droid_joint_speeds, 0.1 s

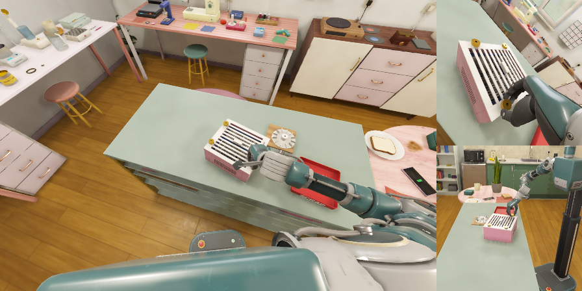R joints 12 59 -47 134 12 -75 68, 393 -175 134, 0 0 -100, 100 -6 0, 18, tips 16 27 124, 24 61 125, 6 60 125, -9 40 61, -21 40 55. Torso joints 821. Base. Head -5 58. Camera 120 -11 728, 53 -4 -85, -9 -100 0

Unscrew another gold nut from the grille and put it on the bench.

[0.51, 0.55, -0.37, -0.35, 1.40, 1.56, -2.12, 0.96, 0.000, 0.000, 0.000, 0.000, 0.000, 0.000, 0.000, 0.000, 0.000, 0.000, 0.000, 0.000, 0.000, 0.000, 0.000, -0.003, 0.000, 0.000, 0.00, 0.00, 0.00]
